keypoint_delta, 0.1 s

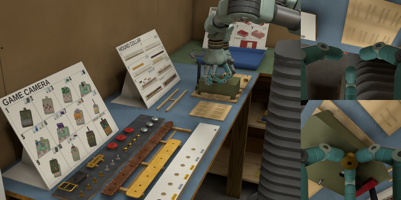R 317 570 1610, 0 100 0, -98 0 19, 19, tips 0 -19 132, 15 8 131, -15 7 131. L 251 511 1406, 1 100 1, -33 0 94, 29, tips 0 23 133, 20 -11 133, -19 -11 133. Base. Camera 663, 0 38 92, 100 0 0

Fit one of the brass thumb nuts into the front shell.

R502500501486501502515500496t500505497i495496497m505497497 L500500500499500504502500496t500501500i499499500m500500500 B500500500
